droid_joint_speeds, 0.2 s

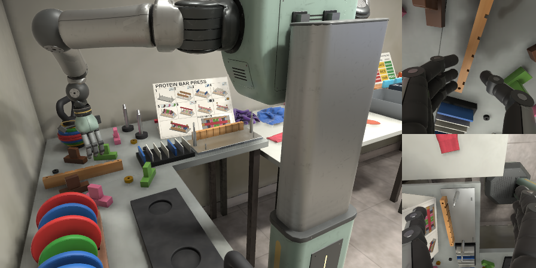R joints 126 55 -130 121 -71 12 -30, 453 -304 261, 1 0 -100, -100 -2 -1, 126, tips 0 -75 145, 23 74 147, 0 74 147, -23 74 147. L joints 97 62 -125 79 -65 11 -61, 495 511 105, -6 -3 -100, 98 21 -7, 33, tips 0 26 145, 23 -24 146, 0 -24 147, -23 -25 147. Torso joints 902. Base. Camera -518 506 548, 84 -38 -39, -43 -90 -4

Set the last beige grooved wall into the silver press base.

[-0.09, -0.01, -0.03, -0.01, 0.07, -0.09, 0.00, 0.00, 0.000, 0.000, 0.000, 0.000, 0.000, 0.000, 0.000, 0.000, 0.000, 0.000, 0.000, 0.000, -0.39, 0.11, 0.31, -0.40, 0.02, -0.04, -1.02, 0.74, 0.000, 0.000, 0.000, 0.000, 0.000, 0.000, 0.000, 0.000, 0.000, 0.000, 0.000, 0.000, 0.040, 0.000, 0.000, 0.00]
